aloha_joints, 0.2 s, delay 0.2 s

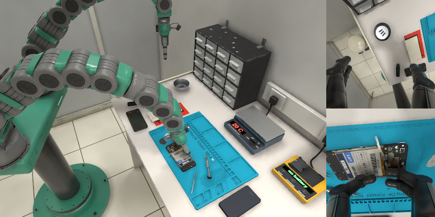R joints -8 19 6 17 -2 15 -116, 777 -186 13, 19 8 -98, -39 92 0, 16, tips 0 -17 130, 12 16 131, -12 16 130. L joints 5 16 1 9 -1 32 81, 735 284 257, 0 0 -100, -5 -100 0, 126, tips 0 75 145, 12 -74 147, -12 -74 147. Camera 694 -786 819, 1 73 -68, 100 -5 -4
[0.082, 0.285, 0.013, 0.153, -0.018, 0.558, 1.415, 1.00, 0.000, 0.075, 0.145, 0.012, -0.074, 0.147, -0.012, -0.074, 0.147, -0.132, 0.334, 0.110, 0.290, -0.040, 0.262, -2.016, 0.13, 0.000, -0.017, 0.130, 0.012, 0.016, 0.131, -0.012, 0.016, 0.130]

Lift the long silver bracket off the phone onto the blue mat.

[0.082, 0.285, 0.013, 0.154, -0.018, 0.558, 1.415, 1.00, 0.000, 0.075, 0.145, 0.012, -0.074, 0.147, -0.012, -0.074, 0.147, -0.126, 0.329, 0.112, 0.298, -0.045, 0.256, -2.019, 0.13, 0.000, -0.018, 0.129, 0.012, 0.016, 0.131, -0.012, 0.016, 0.130]
